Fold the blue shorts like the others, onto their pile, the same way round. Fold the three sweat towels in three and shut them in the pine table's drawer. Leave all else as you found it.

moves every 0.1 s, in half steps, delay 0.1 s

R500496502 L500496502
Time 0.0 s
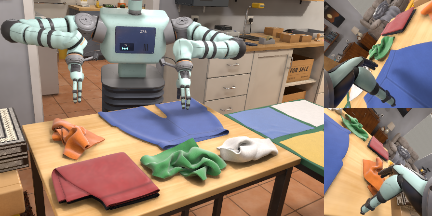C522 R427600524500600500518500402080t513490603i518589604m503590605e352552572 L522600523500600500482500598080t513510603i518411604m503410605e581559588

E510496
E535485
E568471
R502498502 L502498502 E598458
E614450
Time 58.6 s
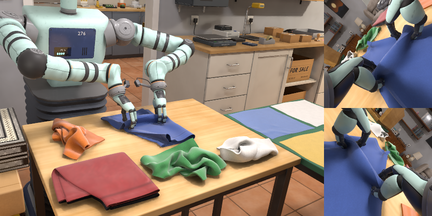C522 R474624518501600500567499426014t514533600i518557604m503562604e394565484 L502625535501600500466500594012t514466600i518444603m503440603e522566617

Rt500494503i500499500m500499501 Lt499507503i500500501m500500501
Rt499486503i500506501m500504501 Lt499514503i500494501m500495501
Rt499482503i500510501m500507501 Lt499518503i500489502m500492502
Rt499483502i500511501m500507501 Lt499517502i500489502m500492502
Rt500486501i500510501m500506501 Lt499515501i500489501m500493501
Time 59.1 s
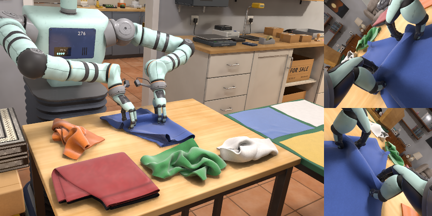C522 R473624519501600500567499426026t513522603i518560605m503562604e394565484 L502624536501600500466500594025t513477603i518441604m503439604e521565617

Rt500490501m500504501 Lt500511500i500491500m500494501
Rt500493500i500505500 Lt500508500i500492500
Rt500499500i501500500m500499500 Lt500503500i500496500m500499501
Rt500507500i500497500 Lt500494500i500502500
Rt501516498i500491499m500496499 Lt501484499i500508500m500503500
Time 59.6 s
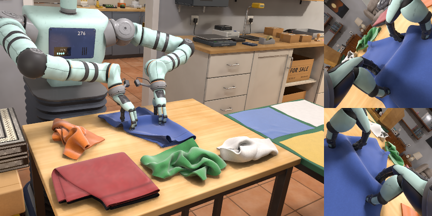C522 R473624519501600500567499426046t513509604i518568605m504568605e394565484 L502624536501600500466500594046t512492604i517433605m503433605e521565617

Rt502524496i499487498m500493499 Lt502476496i500513498m500506499
Rt502527492i499484496m500491498 Lt502471492i500518496m500509498
Rt501518495m500492499 Lt502480494m500509498
Rt500505499i500495499 Lt500494499i500508499m500505500
Rt500500501i500497500m500498500 Lt500501502i500504500m500502501
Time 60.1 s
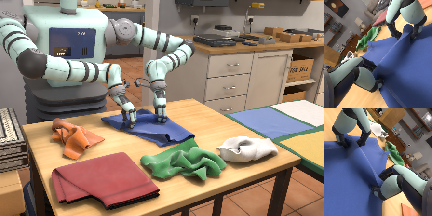C522 R473624518501600500567499426010t514534600i517554603m504559603e394565484 L502625535501600500466500594009t514465599i518445603m503442603e522566617

Rt500494502i501501501m500500501 Lt499507503i500500501m500499501
Rt499488503i501505502m500502501 Lt499514503i500496501m500497501
Rt499486503i501506502 Lt499515503i500494501m500496501
Rt499488502i500506501m500502501 Lt499514502i500494501m500496501
Rt499490501i500506501m499502501 Lt499511501i500494501m500496501
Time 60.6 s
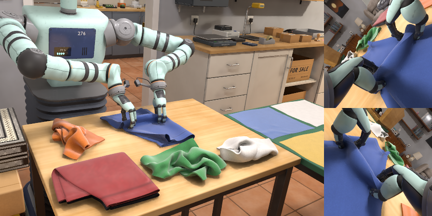C522 R473624519501600500567499426022t513524603i518557605m504560604e394565484 L502624536501600500466500594021t513476603i518443604m503442604e521565617

Rt500492501i500505501 Li500494501m500497501
Rt500494501i500505501m499501501 Lt500506501m500497502
Rt500502500i500501500 Lt500498501i500499501m500499501
Rt501510498i500495499m500498499 Lt501489499i500504500m500502500
Rt501516497i500491498m500495499 Lt502481496i500510498m500504499
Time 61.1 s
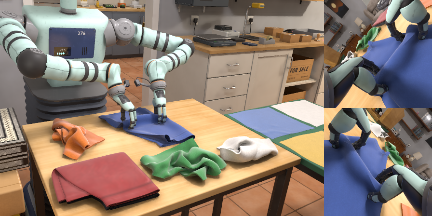C522 R473624519501600500567499426033t512516605i517561605m503561605e394565484 L502624536501600500466500594032t512484605i518440605m503439605e522565617

Rt502518496i500490498m500494499 Lt502479494i500512497m500506498
Rt502521493i500487496m500493498 Lt501484495i499511497m500506499
Rt501515495m500494498 Lt500493498
Ri500491497m500495499 Lt501493498i499509498m500504500
Rt501509497i499491498
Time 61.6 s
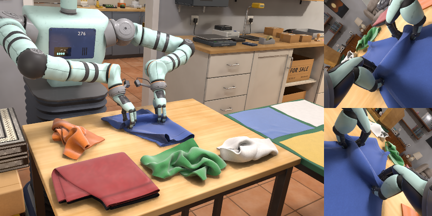C522 R473624518501600500567499426008t514533601i518552603m503555603e394565484 L502624535501600500466500594008t513467601i517447604m503445604e522565617

Rt501513495i499488497m501494499 L506512505t501489496i500512497m500505499
Lm500505498
Rt502517493i499486495m500493498 Lt502486494i500514495m501507498
Rt502516493m500493498
Rt502520491i499483494m500492498 Lt502482491i499517493m500508497
Rt502520490i500483493 Lt502480491i498518493m500509497
Rt503521490i501482493m500492497
Rt503522489m500491497 Lt502480490
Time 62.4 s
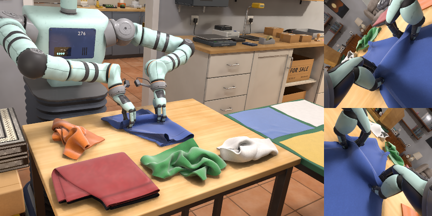C522 R473624519501600500567499426004t513534602i517550604m503551604e394565484 L502624535501600500466501594004t514465602i517449605m503448604e522565617

Lt503479489i500519492m501510496
Rt502524488
Ri493484493m500491496
Lm500510496
Ri495482492 Li502519492
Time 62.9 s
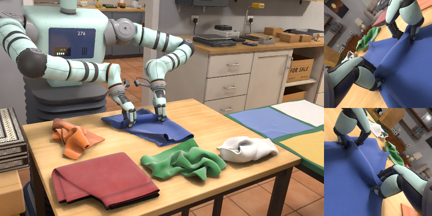C522 R473624519501600500567499426004t514534602i518550605m503550604e394565484 L502624536501600500466501594004t513465602i515449605m504448604e522565617

Rt503524488m501491496 Lt503478489
hold
hold
R497506498 L508512503
R497496498 L508504503
R497486498t501525487 L509492504
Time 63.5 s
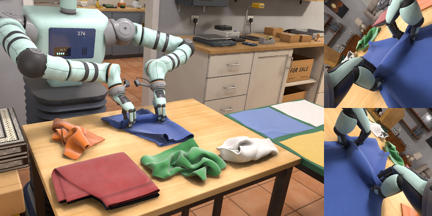C522 R473624519501600500567499426003t516533603i521549605m503550604e394565484 L502624535501600500466500594003t513465602i515449605m503449605e522565617

R495472496498500499500 L508478503506498489500i502520492
R495462496497500498500 L506466502504498488500
R495458496497500498500 L509462502504496488500
R495458496497500498500m501491496 L512462501505496486500t504477488i503520491m501508496
R496458495497500498500 L512464501505496486500
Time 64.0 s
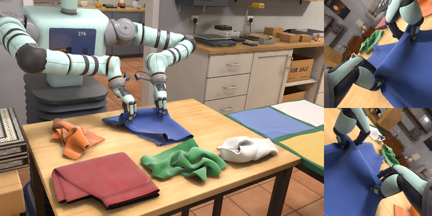C522 R473616518502600498567498426003t516533603i521548605m503549604e394560482 L502616535501600498466502594002t513466602i513450605m503451604e522560618

R498460496497500498500 L513464502504496485500
R498460496495500496500 L514464501504496485500m500509496e489428552
R496458495496500495500 L514464501503494482500t502476488e487428550
R496458492496500495500 L517464500503494482500
R498458493494500495500 L518464499503494482500
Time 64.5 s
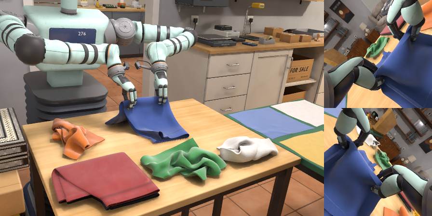C522 R474604518505600495567493426003t516533603i521548605m504549604e393553481 L502604535503600494466507594002t515466602i518450605m504451604e523551618

R498458493494500495500 L520466497504494481500
R498458493496500495500 L520466497504494478500i498520491
R496460492496500495500 L522468497504492478500
R496460492494498495500 L524466495504492478500
R494460491492498494500 L524466495502490477500
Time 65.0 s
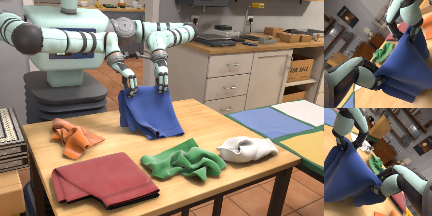C522 R474592516509599491566487426003t516533603i521548605m504549604e392545480 L502592533505599488467513593002t515465603i520450605m504451605e522546619

R494462488492500491500 L525468494500490477500t501475487m500510496
R495462486492500491500 L524470491499490474500
R494462485490498493500 L527470488499488474500
R492464481490498493500 L526468485499488474500i496520491
R491464478492500491500 L526468482499486474500m500511495
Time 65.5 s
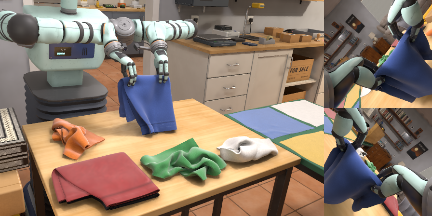C522 R474581513515597483565477428003t516533603i521548605m504549605e390539479 L502581529508597478467523592002t516465603i521451606m504451605e522543618

R491464476492500491500 L524470481499486474500i497521490
R492466474492500491500i495482492 L526472479498486476500
R492468474492500491500 L524474481498486476500i501522490
R492472477493500492500 L524478481500484477500
R493478480494500495500t502525487i498481491 L525484484501484478500m499510495
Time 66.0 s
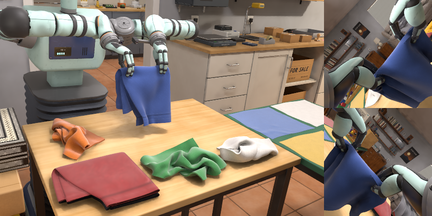C522 R473571506523594475563466430003t515533603i519549605m504549605e385534477 L501571523512594468469534589002t515465603i517450606m505452605e523543613

R495486484495500496500 L526490489503484480500t502475487
R496492489m500491496
hold
L528504503
hold
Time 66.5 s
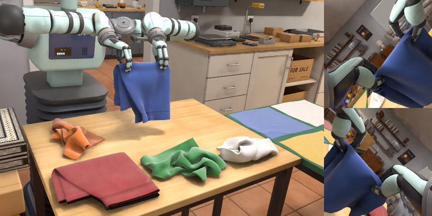C522 R472567503525593472562462431003t513533603i514549605m504548604e383533476 L501568520514593465469538587001t514465603i517450606m503452605e524544610

hold
hold
R495502496 L526508502
R494504495 L524510501
hold
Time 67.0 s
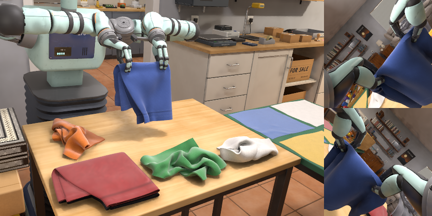C522 R472567503525593472562462431003t513533603i514549605m504548604e383533476 L501568520514593465469538587001t514465603i517450606m503452605e524544609

R496502495
hold
hold
hold
hold
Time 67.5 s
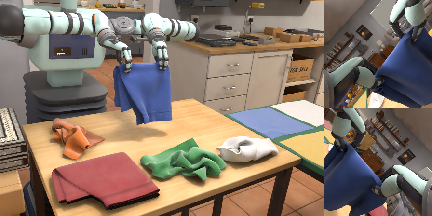C522 R472568503525593472562462431003t513533603i514549605m504548604e382534476 L501568520514593465469538587001t514465603i517450606m503452605e524544609

hold
hold
hold
hold
hold
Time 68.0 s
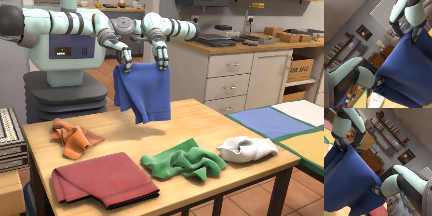C522 R472568503525593472562462431003t513533603i514549605m504548604e382534476 L501568520514593465469538587001t514465603i517450606m503452605e524544609

hold
hold
R491498486500500497500 L519502492506486485500
R483496472498500496500 L510500477504486485500
R477494458498500496500 L503500462502488487500
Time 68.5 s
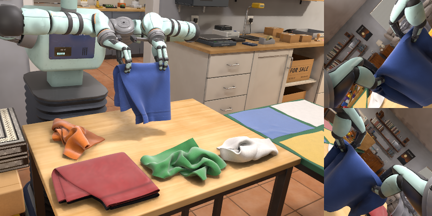C522 R472567502526592472562462431003t513533603i514549605m504548604e381534475 L500568519514593465469538587001t514465603i517450606m503452605e524545608

R476494449497500498500 L499496452500488487500
R476492445495500496500 L496496449498490489500
R476494445496500495500 L493498450499492492500
R476494445496500495500 L490498450498492493500
R476494445496500495500 L487498450496494495500
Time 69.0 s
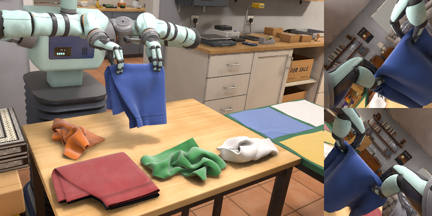C522 R467565490528591468561458433003t513533603i514549605m504548604e370536470 L495566506515591461470541586001t514465603i517450606m503452605e523550591

R479494444496502495500 L486498449496496495500
R480496443496502495500 L484498448495496496500
R480496443496500495500 L482498447494498498500
R480498443496500495500 L482498447494498498500
R482498444496500495500 L485500446494498498500
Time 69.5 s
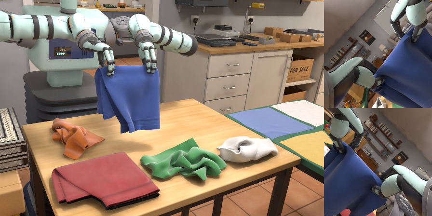C522 R462563475532588465559453434003t513533603i514549605m504548604e358539467 L491564492517589457471546584001t514465603i517450606m503452605e519555576

R483498442495500496500e545494506 L485502446494500501500
R485498444494500495500e548494506 L487500448494500501500e515508534
R486500445495500494500e549500504 L488500446493500500500
R486502442496500495500 L488502446493500500500
R486502442496500495500 L490502447494500498500
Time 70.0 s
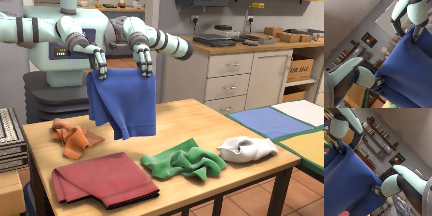C522 R459563461535585461557448437003t513533603i514549605m504548604e349540467 L488564478519586453471551581001t515465603i517450606m503452605e513558565

R488504443495500494500 L491504446494500498500
R489504442495502494500 L492504444491500498500
R489504442496502495500 L492504444491500498500
R489506442496500495500i502480491 L492504444493500500500
R489506442495500494500 L492504444493500500500
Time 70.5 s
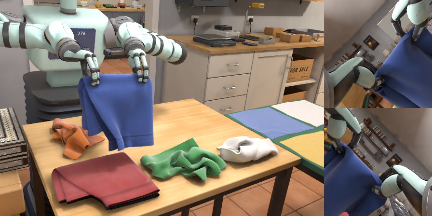C522 R457563446538582457555443439003t513534603i514549605m504548604e344542467 L486564463521583448473556578001t515465603i517450606m503452605e506560556

R489504442495500494500t503525487 L493504442491500498500
R492506441495500494500t502526487e561500498 L495506444491500498500
R493506442495500494500 L495506444491500498500
R495506444495500494500m500490496 L498506443493500500500
R498508443495500494500 L500506443494500498500e516496515
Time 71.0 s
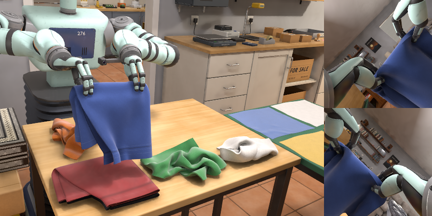C522 R456564430541578454553438442003t515534603i518549605m504549605e342544467 L485565448523579443474562574001t515465603i517450606m503452605e498562548

R499508444495500494500m500490495 L500508443492500497500e518496513
R500508447495500494500t502526486i499479490 L502506444491500498500e516498512
R504510448495500494500 L505508446491502498500
R506512449495500494500i499479490m500490495 L510508447491502498500
R509516452495502494500 L514514448493500500500
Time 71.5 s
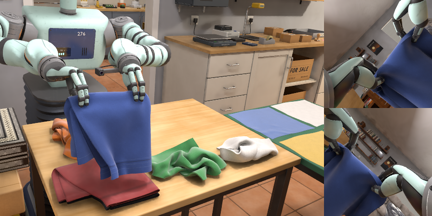C522 R457565416545574450550433445002t514534603i516550605m504549605e346548466 L486567433525575438476566571001t515465603i517450606m503452605e490560540

R512518451495502494500 L517516448491500498500
R516522452495500494500 L518522446491500498500
R518526453492500494500 L520526447491500498500
R518526459492500494500 L521524448491500498500
R516524465495500494500 L520522453493500500500
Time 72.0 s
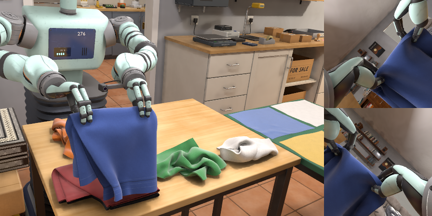C522 R462570402548570447547428448003t515534603i518549605m504549605e355555467 L491572419526570434477571566001t515465603i517450606m503452605e476559533

R512520474 L515510466493502500500e437476480
R508516483498502496500 L606576522508480506500e505512504
R503508492 L508504493502500494500e497494498
L476460475493506492500e522488501
L471480476494504501500e541496506
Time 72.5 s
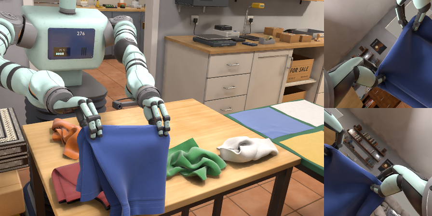C522 R467574396549567445545426450002t518534603i518550606m504548605e365560469 L499577416528568432478573564000t520462602i517449606m503455604e458556528

Le545504506
L496496482500500500500
hold
hold
R496504502 Li500523489
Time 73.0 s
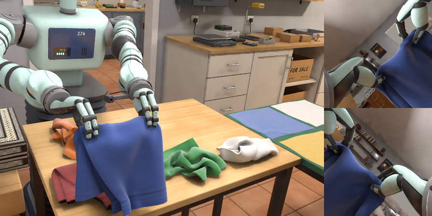C522 R466574396550567444544425450002t518534603i518550606m504547605e365560469 L495575415527567431478574563000t520462602i516449606m503456603e458555528

hold
hold
Lt497477487
hold
hold
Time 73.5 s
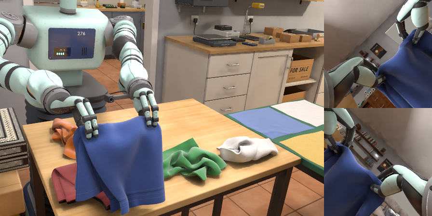C522 R466574396550567444544425450002t518534603i518550606m504547605e365560469 L495575415527567431478574563000t521462602i517450606m503455604e459555528

hold
hold
hold
hold
hold
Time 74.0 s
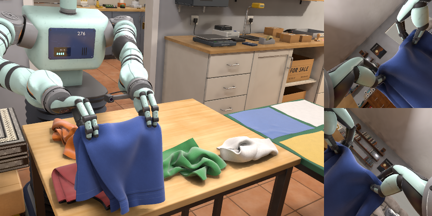C522 R466574396550567444544425450002t518534603i518550606m504547605e365560469 L495575415527567431478574563000t521462602i517450606m503455604e459555528

hold
hold
R494510501 L499508484
R492516504 L498514486e538510506
R492520507 L496520485e540514507
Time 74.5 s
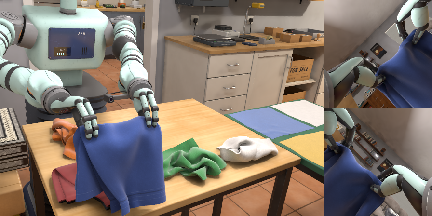C522 R466574396550567444544425450002t518534603i518550606m504547605e364560469 L495575415526567431478574563000t521462602i517450606m503455604e459555528

R490524507 L494524485502500501500e552520511
R490526507 L492526487e565524516
R490524510 L492524491e586530525
R489524512 L491526496e588532529
R489522512502500501500 L493522500502500501500
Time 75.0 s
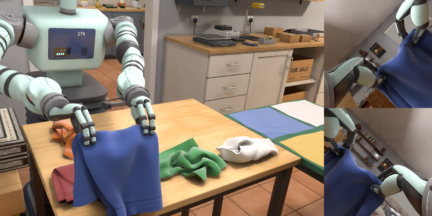C522 R464579398550567444544425450002t518534603i518550606m504547605e362564469 L494581415526568431478574564000t521462602i517450606m503455604e463560530

R490520513503498502500e536484505 L493518502503500502500
R488522513503498502500 L491520506503500502500
R488520513504500501500 L490518507503500502500
R489522514506500502500 L490518510503500502500
R488522513505500504500 L490520510504500501500
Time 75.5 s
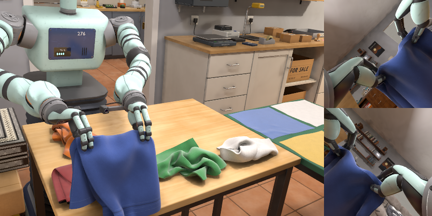C522 R462584402549569446546427449002t518534603i518550606m504547605e357565469 L492586419526570433477572566000t521462602i517450606m503455604e472565533

R488520513503500502500 L490518510504500501500
R489518512503500502500 L490518507505500504500
R490516510504500501500 L492516507503500502500
R492514507504500501500 L493512502503500502500
R494510505 L494510501
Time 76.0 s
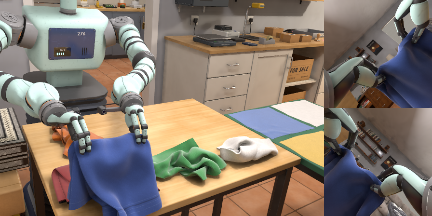C522 R460588406546572449548431446002t518534603i518549606m504547605e354566468 L489590423525572436476569568000t521463602i517450606m503455604e477569536

hold
hold
hold
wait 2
R497506500 L500502493
hold
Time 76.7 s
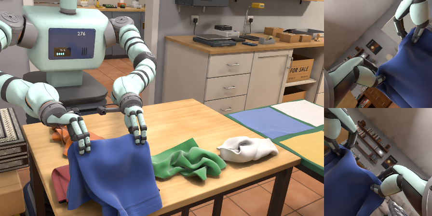C522 R459589406546573449549431446002t518534603i518549606m504547605e353566468 L489591424524573436475568569000t521463602i517450606m503455604e478570537

R497506498
hold
hold
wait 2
R496504499
R495506504 L496504499
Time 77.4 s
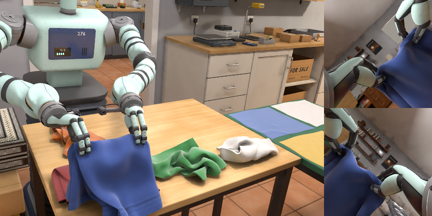C522 R459589406546573449549432446002t518534603i518549606m504547605e353566468 L489591424524573436475568569000t521463602i517450606m503455604e478569537

R491510508502500501500 L492506507503500500500
R488512513503500502500 L492510511504500501500
R486514515503500502500 L489512514503500502500
R484518515503500502500 L488512516503500502500
R484518515503500502500 L488512516503500502500
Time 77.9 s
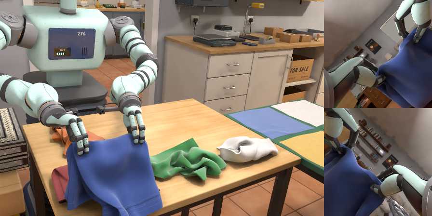C522 R457591409545574450550433445002t518534603i518549606m504547605e351567468 L487592427524575438475567570000t521463602i517450606m503455604e481572539

R486518515504500501500e537490500 L488514516503500502500
R486518515504502501500 L489514514503500502500
R486518515503502502500 L489516514505500504500
R489520514503500502500 L488518513506500502500
R489518514503500502500 L489518512504500501500e554508538
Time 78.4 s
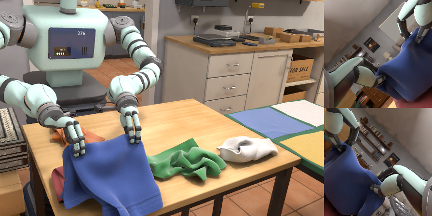C522 R454595414542577452551436442002t518534603i518549605m504547605e347567468 L485595432522577440474564573000t521463602i517450606m503455604e484575542

R488520513503500502500 L489520512504500501500
R488522513504500501500 L489520512503500502500
R488520513504500501500 L490520513503500502500
R489518514503500502500 L489520512504500501500
R488520513503500502500 L489520512506500502500
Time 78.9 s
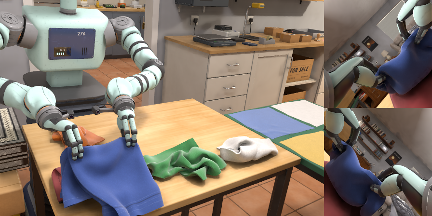C522 R452600419540579455553439441002t518534603i518549605m504547604e344568469 L482600437521579443473561575000t521463602i517450606m503455604e486578544

R488522513505500504500 L489520512505500504500
R488520513505500504500 L488518513506500502500
R488518513505500504500 L488518513506500502500
R488518513506500502500 L490518513506500502500
R488518516506500502500 L490518513506500502500
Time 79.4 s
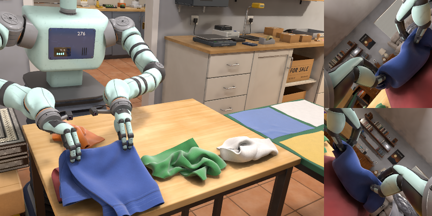C522 R449605423537583458555444439002t518534603i518549605m504547604e341569469 L479604441520583447473556578000t521463602i517450606m503455604e487581547

R488520513505500504500e544496495 L488520513506500502500
R488520513505500504500e545496496 L488520513506498502500
R488520513505500504500e544500498 L490518513506498502500
R488520513e542502497 L489518512505500504500
R489520514503500502500 L488520513505500504500
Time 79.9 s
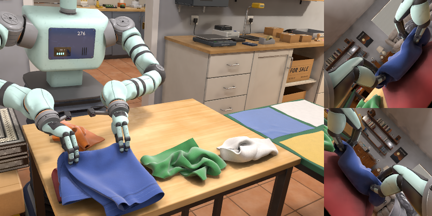C522 R446609428534586461557448436002t518534603i518549605m504547604e339569469 L477609446518586452471552581000t521463602i517450606m503455604e488583549

R488518513504502501500 L489520514504500501500
R488518513504500501500 L490518513504500501500
R489518512503500502500 L489518512e544502541
R490518510503500502500 L490518510503500502500e544502538
R493516510 L492514507
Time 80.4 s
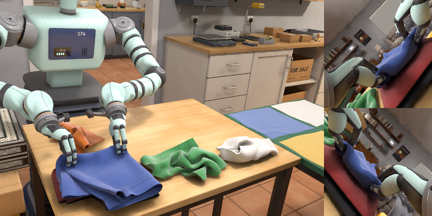C522 R443613432532588464558452435002t518533603i518549605m504547604e337570470 L474613450517587454471549582000t521463602i517450606m503455604e489586551

R494512505 L494512505504500501500
R494508501
hold
hold
hold
